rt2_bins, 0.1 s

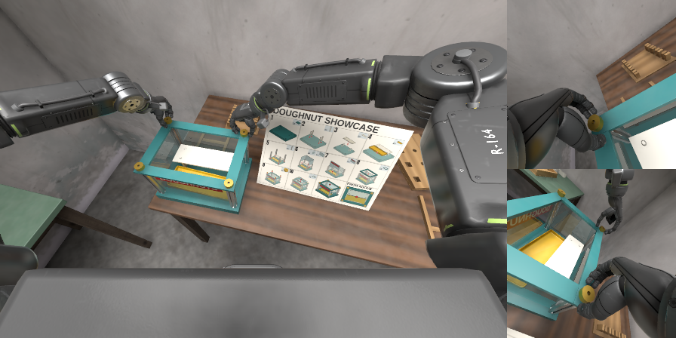R 546 34 207, 0 -2 -100, 39 92 -2, 35, tips 12 15 105, 20 62 106, 5 63 105, -9 34 53, -19 34 48. L 600 295 206, -1 0 -100, -100 0 1, 35, tips 13 -16 104, 20 -63 105, 5 -63 105, -8 -34 52, -19 -33 48. Base. Head 0 58. Camera 123 2 668, 52 0 -85, 0 -100 0

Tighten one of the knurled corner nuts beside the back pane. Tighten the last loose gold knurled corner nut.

0 128 128 128 128 128 166 146 128 128 128 128 128 128 128 128 128 128 128 128 128 128 128 128 128 128 128 128 160 143 128 128 128 128 128 128 128 128 128 128 128 128 129 128 129 128 128 128 128 128
